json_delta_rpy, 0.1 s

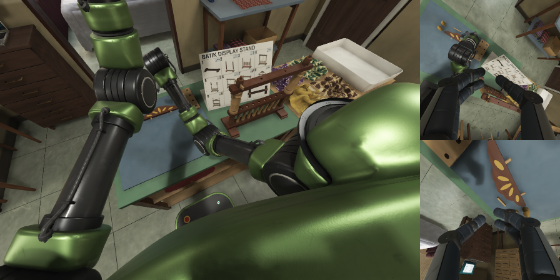R 747 -38 173, 32 29 -90, -85 52 -14, 14, tips 0 -16 146, 12 15 147, -12 15 147. L 604 -126 585, 35 -20 -92, 41 -85 34, 18, tips 0 18 146, 12 -17 147, -12 -17 146. Base. Head -26 61. Camera 94 -29 673, 43 -21 -88, -43 -90 0

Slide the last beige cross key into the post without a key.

{"right": {"position": {"x": 6.1, "y": 15.1, "z": -15.0}, "rotation": {"roll": -3.1, "pitch": 2.7, "yaw": 5.5}}}
